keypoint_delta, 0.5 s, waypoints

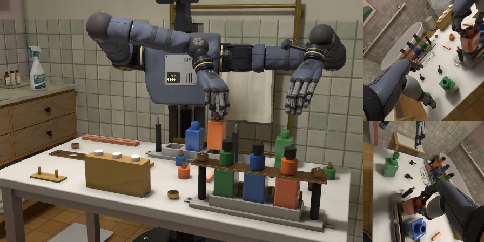R 110 271 1203, 0 100 0, 45 0 -89, 17, tips 14 27 124, 24 61 125, 6 59 125, -10 43 56, -22 42 51. L 336 236 1146, 0 100 0, 61 0 79, 96, tips 15 12 123, 21 -106 124, 4 -106 125, -13 -107 122, -28 -104 102. Base. Camera 1277, 0 24 97, 100 0 0

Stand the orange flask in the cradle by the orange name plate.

R498512499508501486492501511t502521494i498489496m500490495r500500500l500500500 L500500500t500500500 B500500500
